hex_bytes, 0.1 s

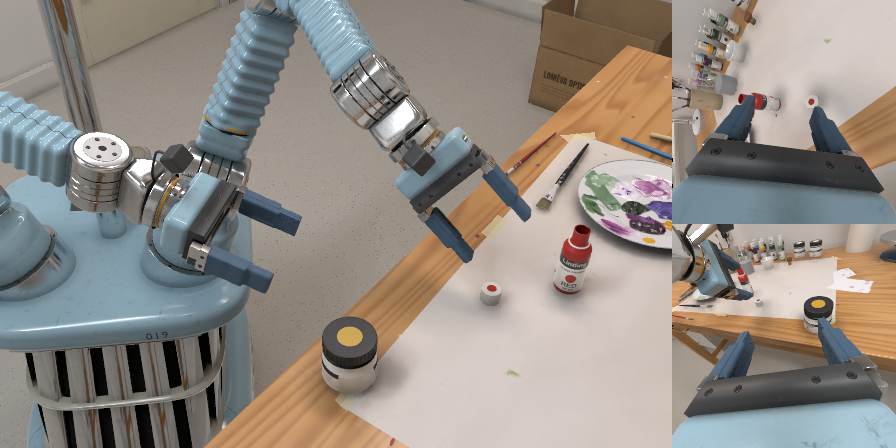R -71 584 633, 91 31 -26, -27 0 -96, 90. L 187 590 675, 66 62 -42, -70 71 -5, 77. Camera 683, 0 65 76, 100 0 0

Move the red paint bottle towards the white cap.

8008008008008008000A380180280D80F7FD7BB2D2
